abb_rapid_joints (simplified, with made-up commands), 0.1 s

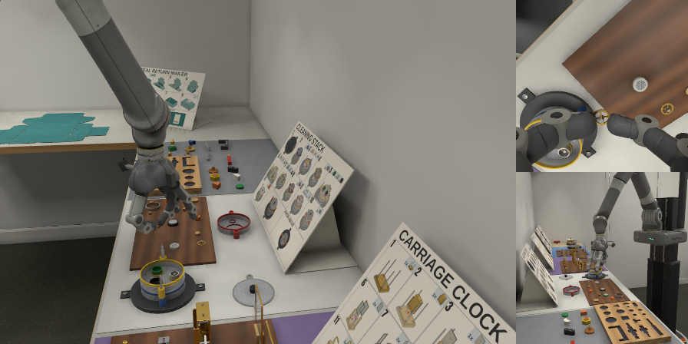R joints -13 31 -21 126 18 31 -60, 485 -43 107, 1 1 -100, 92 40 1, 10, tips 0 -18 158, 30 98 175, 0 15 160, -30 98 176. Torso joints 874. Base. Camera 188 -901 613, 52 76 -38, 83 -56 2
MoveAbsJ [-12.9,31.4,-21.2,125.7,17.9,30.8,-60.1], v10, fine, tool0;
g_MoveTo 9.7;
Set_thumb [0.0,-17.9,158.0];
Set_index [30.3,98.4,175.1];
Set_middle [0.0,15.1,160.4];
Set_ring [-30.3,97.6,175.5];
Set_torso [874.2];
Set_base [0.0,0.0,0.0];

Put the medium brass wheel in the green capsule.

MoveAbsJ [-7.9,31.3,-23.7,127.4,20.5,30.8,-63.7], v400, fine, tool0;
g_MoveTo 0.0;
Set_thumb [0.0,-14.0,156.0];
Set_index [30.3,97.8,175.5];
Set_middle [0.0,10.0,157.1];
Set_ring [-30.3,97.8,175.4];
Set_base [0.1,0.0,0.0];
